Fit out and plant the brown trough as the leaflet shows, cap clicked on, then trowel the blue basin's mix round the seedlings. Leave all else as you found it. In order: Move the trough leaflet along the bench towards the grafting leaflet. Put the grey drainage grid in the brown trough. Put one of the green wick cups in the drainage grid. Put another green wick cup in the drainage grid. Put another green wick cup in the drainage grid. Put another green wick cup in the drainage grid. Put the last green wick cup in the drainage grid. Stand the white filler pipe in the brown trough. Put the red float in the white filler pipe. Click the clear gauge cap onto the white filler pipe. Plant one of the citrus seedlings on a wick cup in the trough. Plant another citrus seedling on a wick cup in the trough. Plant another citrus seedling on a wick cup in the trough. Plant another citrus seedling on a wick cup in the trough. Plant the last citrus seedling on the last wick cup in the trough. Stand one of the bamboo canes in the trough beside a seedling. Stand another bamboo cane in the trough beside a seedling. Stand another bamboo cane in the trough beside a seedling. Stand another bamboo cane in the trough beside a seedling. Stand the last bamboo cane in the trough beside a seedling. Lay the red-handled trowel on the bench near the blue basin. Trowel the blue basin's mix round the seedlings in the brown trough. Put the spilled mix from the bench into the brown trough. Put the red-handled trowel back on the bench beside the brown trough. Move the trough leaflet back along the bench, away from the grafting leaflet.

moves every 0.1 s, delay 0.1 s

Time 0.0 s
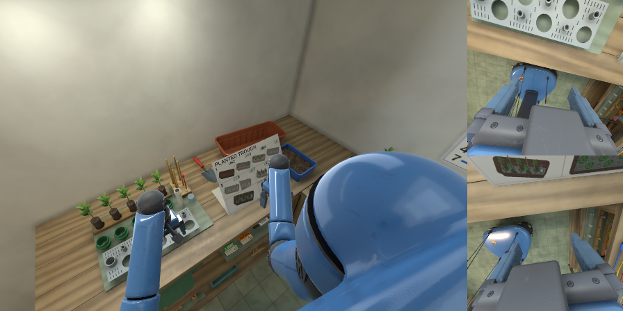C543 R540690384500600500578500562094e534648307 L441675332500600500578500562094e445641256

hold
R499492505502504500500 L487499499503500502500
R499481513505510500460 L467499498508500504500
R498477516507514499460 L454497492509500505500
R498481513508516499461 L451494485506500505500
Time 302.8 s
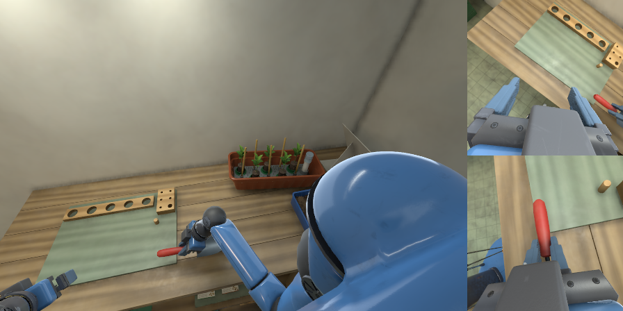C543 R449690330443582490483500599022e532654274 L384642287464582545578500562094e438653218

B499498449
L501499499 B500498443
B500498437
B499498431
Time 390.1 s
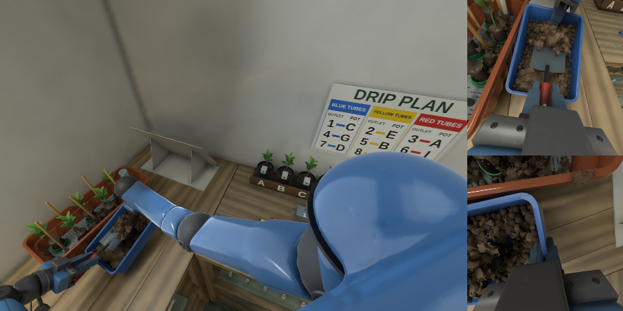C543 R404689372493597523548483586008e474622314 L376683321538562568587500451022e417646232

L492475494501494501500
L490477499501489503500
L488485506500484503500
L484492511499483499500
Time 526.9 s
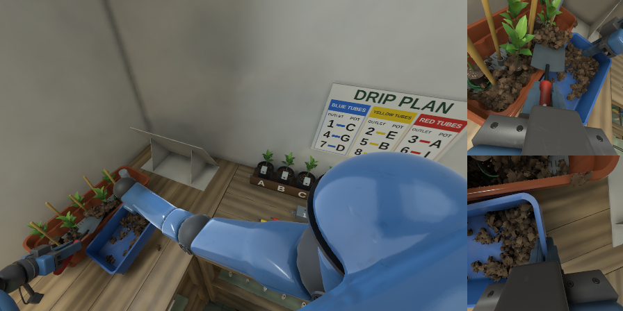C543 R405689372493596526548480586008e475623312 L359676329523562575597478489022e411641236

L502494505493492485500
L505494504493492485500
L504494504493492486500
L504495504492492486500
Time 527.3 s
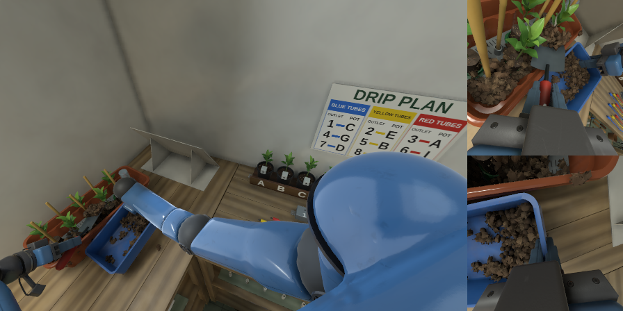C543 R404689372493596526548480586008e474623313 L359674332528565571589456505022e406637240

L504494505493492485500
L505494504494491485500
R502499499498500501500 L505492503496491485500
R514507495492500505500 L506492501498490485500
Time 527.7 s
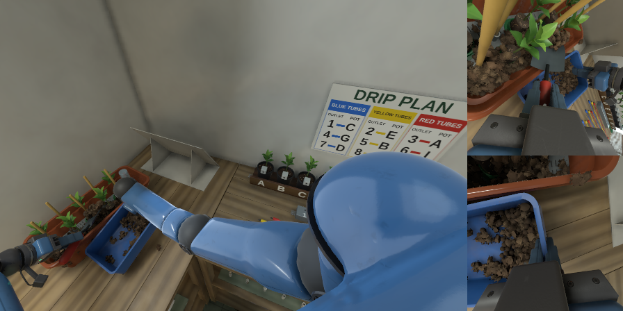C543 R404689372493596526548480586008e475623313 L361672334534565568575438522022e404635243

R527514490486500509500 L505492500499490485500
R533515488483500510500 L505492500500489486500
R533511488483500510500 L505490500500489486500
R532505487483500510500 L505491499501489486500
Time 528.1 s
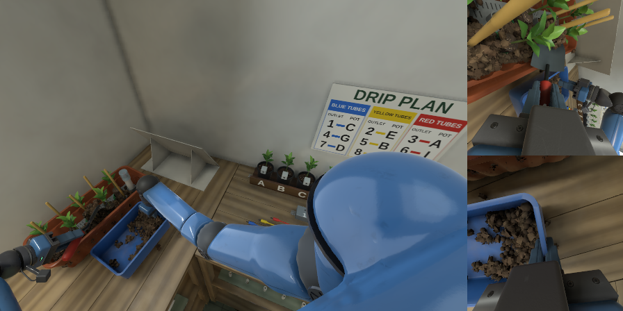C543 R415695368481598507549503587008e486632312 L363669334536558573555423534022e404635242

R531500487482500510500 L504492499502488486500
R528496489482500510500 L504492499502489485500
R525494491482500510500 L503492499502489485500
R519493494482500509500 L503494499502489485500
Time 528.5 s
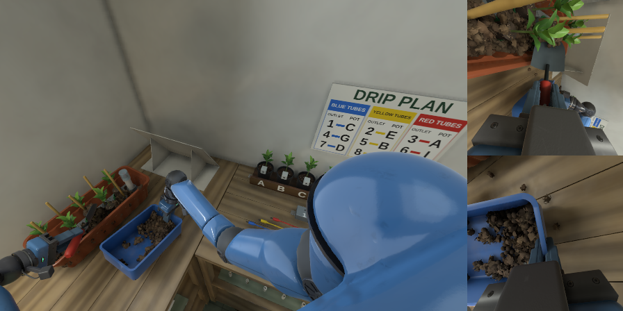C543 R428695363467593482546532583008e498639312 L365665335535549580529413540022e407639239

R512493498483500509500 L503495499503490485500
R506493501483500510500 L503497498504491484500
R503493502482500510500 L503497498504492484500
R502494503482500509500 L503498499504492484500
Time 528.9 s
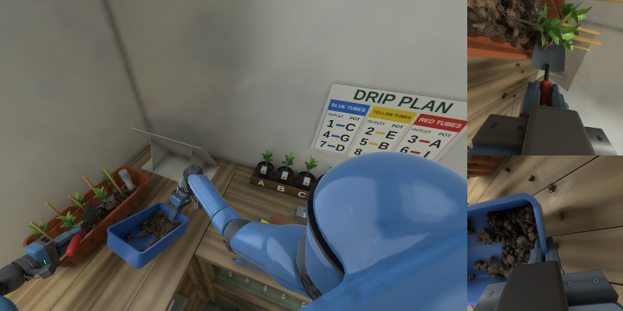C543 R433693363455580460539558571008e503638318 L366664334533537587501408539022e410642235

R502494503483500509500 L502498499504492484500
R502495502485500508500 L502499498504493486500
R502496502487500507500 L502499499503494488500
R502496502489500506500 L502499499502495490500
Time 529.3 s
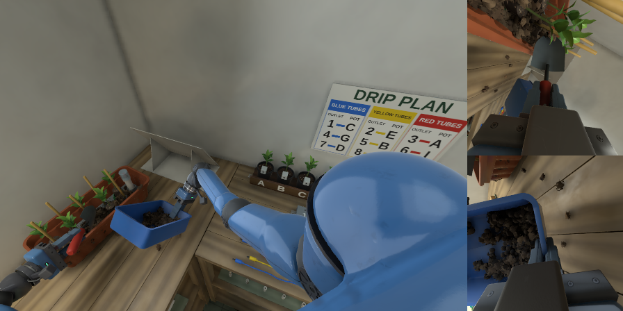C543 R433691364446562443530578555008e502629330 L367664334530525592476408532022e413644232

R502496501494500504500 L501499499502497495500
R501498499499500501500
R500500497505500497500
R500500496509500495500
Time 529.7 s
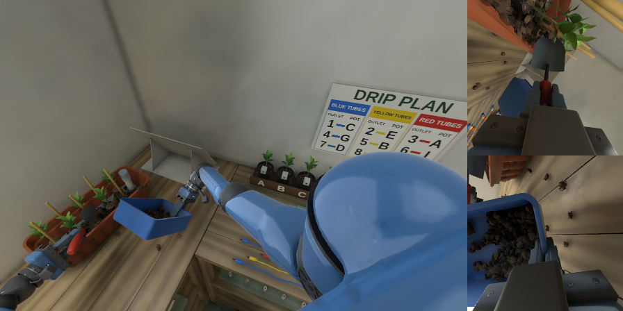C543 R434691365444557440527582551008e500620337 L367664334528521594468410530022e415645231

R500501495511500494500
R499501496513500493500
R498502496514500492500
R498503496515500492500
